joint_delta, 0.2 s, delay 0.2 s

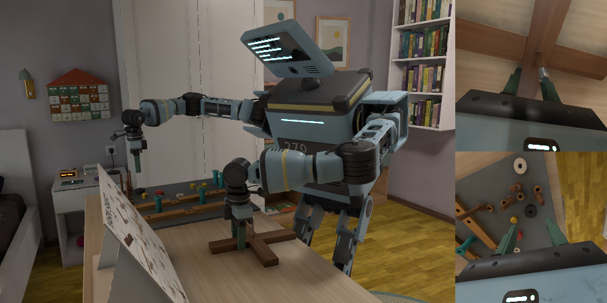R joints 141 72 -124 77 -80 84 34, 483 -577 122, -2 -1 -100, -52 -86 2, 58. L joints 104 13 -91 76 -99 84 -145, 547 33 16, 1 -1 -100, 49 87 0, 40. Torso joints 426. Base. Camera 1213 634 482, -71 -67 -22, -68 73 -3

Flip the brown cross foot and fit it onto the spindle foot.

R423497496498499418500500 L500497499495502503498491 B500500500
